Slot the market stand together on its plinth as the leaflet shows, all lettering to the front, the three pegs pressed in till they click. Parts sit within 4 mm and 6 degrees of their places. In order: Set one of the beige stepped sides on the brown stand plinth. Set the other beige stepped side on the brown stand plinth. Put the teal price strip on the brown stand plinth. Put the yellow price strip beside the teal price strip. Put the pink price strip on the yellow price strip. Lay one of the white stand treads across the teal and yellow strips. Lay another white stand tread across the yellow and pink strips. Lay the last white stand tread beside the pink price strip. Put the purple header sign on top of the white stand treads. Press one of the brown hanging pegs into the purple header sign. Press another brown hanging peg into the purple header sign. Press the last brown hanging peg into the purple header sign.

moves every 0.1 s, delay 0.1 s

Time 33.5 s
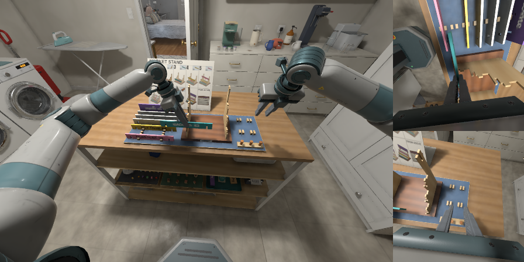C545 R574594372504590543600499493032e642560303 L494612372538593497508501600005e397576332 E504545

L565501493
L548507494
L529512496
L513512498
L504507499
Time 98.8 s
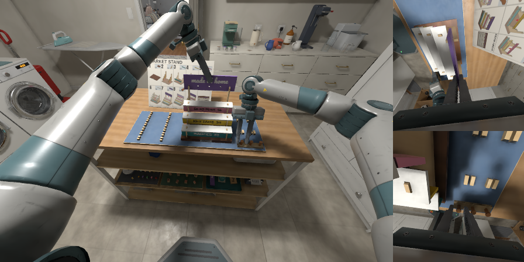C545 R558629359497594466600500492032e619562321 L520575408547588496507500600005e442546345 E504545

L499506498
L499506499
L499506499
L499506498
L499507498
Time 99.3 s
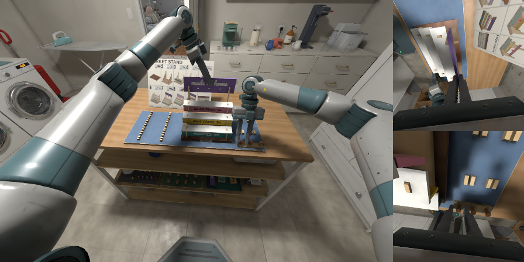C545 R558629359497594466600500492032e619562321 L519578408547588496507500600005e442548345 E504545

L499507498
L499507498
L499506498
L499505498
L499503498
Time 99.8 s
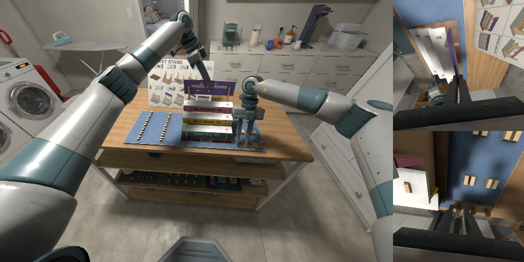C545 R558629359497594466600500492032e619562321 L519581408547588496507500600005e441550345 E504545

hold
hold
R499499499500500500468
hold
hold
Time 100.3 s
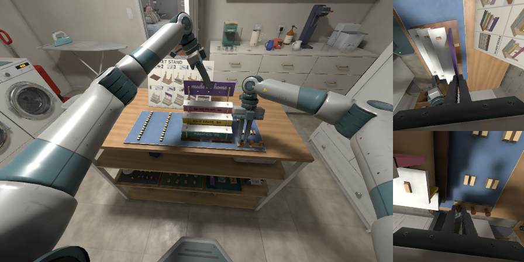C545 R558629359497594466600500492014e619562321 L519582408547588497507500600005e440551345 E504545

R499499499
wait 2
R499489499
R499478500502500500500
R499467503507500499500
R499464505513500499500
R498465508519500499500
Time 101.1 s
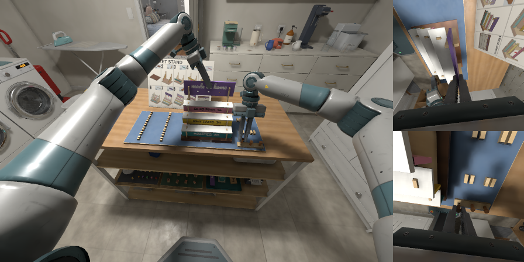C545 R558624359498595468600500492014e620559321 L519582408547588496507500600005e440551345 E504545

R497468509522500499500
R496470510523500499500
R495471511524501498500
R495472511524501498500
R494472512524500498500
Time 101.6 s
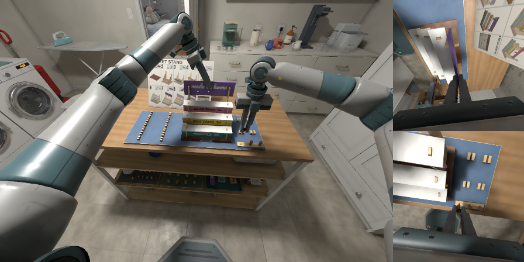C545 R557611363500600497600500492014e626550317 L519582409547588497507500600005e440551345 E504545

R492473512524500498500
R489473513524500498500
R486475514524500498500
R481476515524500498500
R474479517525500498500e488493509
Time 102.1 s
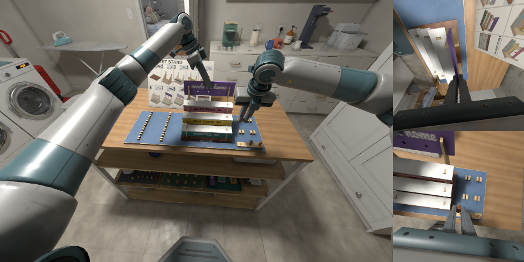C545 R554601369502595531600500492014e629545314 L519582409547588497507500600005e440551345 E504545

R467482520525500498500
R459486523525500498500
R452489525524500499500
R448491525524500499500
R446491526525500498500
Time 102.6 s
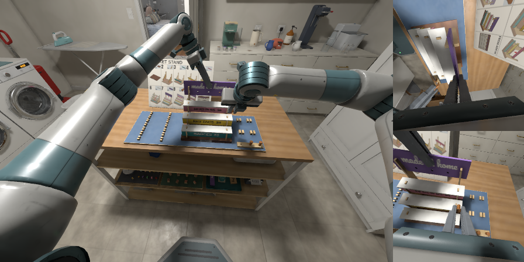C545 R540594378505579561600500492014e620544321 L519582409547588497507500600005e440551346 E504545

R446491526525500498500e447509527
R446490525525500498500e444510525
R446490524525499498500e443508522
R447490524524499498500e440496519
R453492527522499498500e445481514
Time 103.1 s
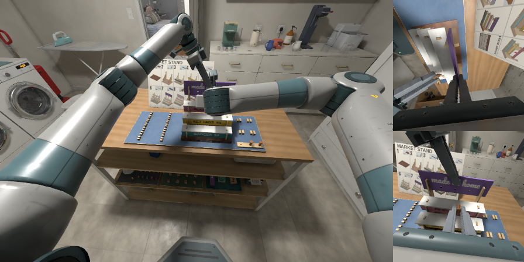C545 R519591388507554584600500492014e598548331 L519582408547588497507500600005e441551345 E504545

R462493529517500499500e450481510
R475496528511500499500e466489506
R486498524e482497503
R494499516
hold
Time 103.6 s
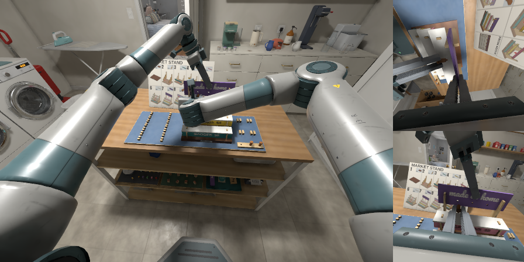C545 R504589400508534594600500492014e580543336 L520582408547588497507500600005e441551345 E504545

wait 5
R501500499
hold
hold
hold
hold
R501498501502500500500
R500498504503500500500
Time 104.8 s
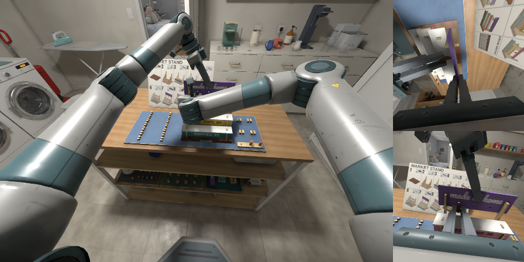C545 R504589402508534594600500492014e580542336 L519582408547588497507500600005e441551345 E504545

R501498506503499500500
R500499507503499500500
R501499506
R501499507501500500500
R501499508
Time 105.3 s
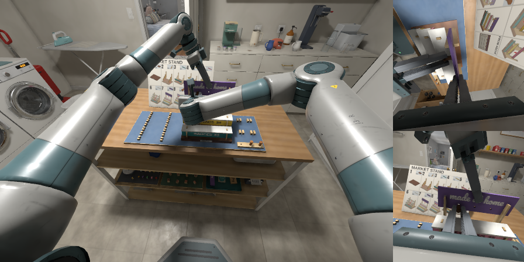C545 R504589404507530595600500493014e580543336 L519582409547588497508500600005e441551345 E504545

R501499508
R501499507
hold
R501499502
R501499498 L501501497499500500500
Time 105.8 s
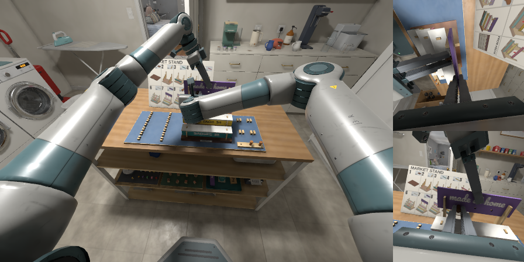C545 R504589406507530595600501493014e580543336 L519582409547588497508499600006e441551346 E504545

R501499496
R500499496
hold
R500499497
hold
hold
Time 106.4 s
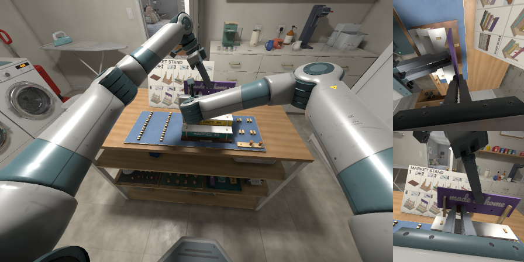C545 R504589405507530595600501492014e580544336 L520582408547588496508500600005e441551345 E504545

R500499497500500500518
hold
hold
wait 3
R501499488499500500500e499497500
R504500476497500500500e501485498
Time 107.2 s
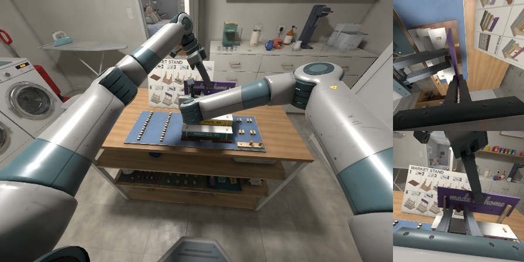C545 R504589405507530595600501492032e580544336 L520582409547588496508500600005e441551345 E504545

R515502468491500501500e514474494
R529505467485500501500e530474490
R541506471479501502500e546478486
R547508474476500502500e554482482
R548508475474500502500
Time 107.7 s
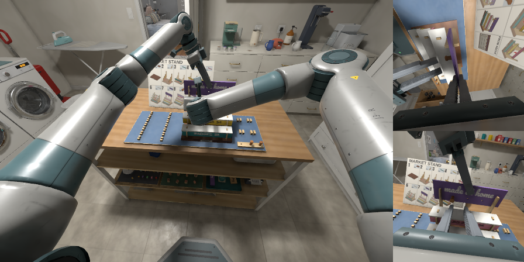C545 R511590395507543590600500493032e588535333 L520582409547588497508500600005e441551345 E504545

R548508475474500502500
R548507475474500502500
R548507475474500502500
R548506474475500502500e546492474
R547506474475500502500e542493474
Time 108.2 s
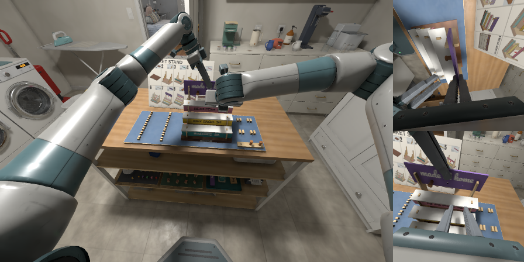C545 R531594385505572570600500492032e610530324 L520581409547588496508500600005e441551346 E504545

R546506474475500502500
R544507475474500502500
R540510476474500503500
R536513477475500502500
R531517478475500502500
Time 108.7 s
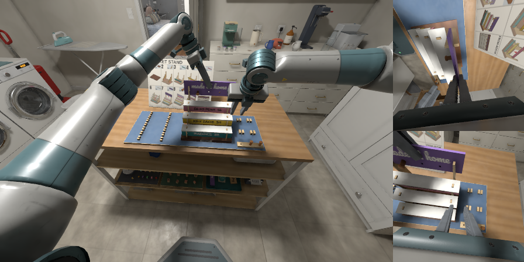C545 R550597375503592540600500492032e625529314 L519582409547588497508500600005e441551346 E504545

R527520479475500502500
R523523481474500502500
R521525482475500502500
R519526482475500502500
R518527483475500501500
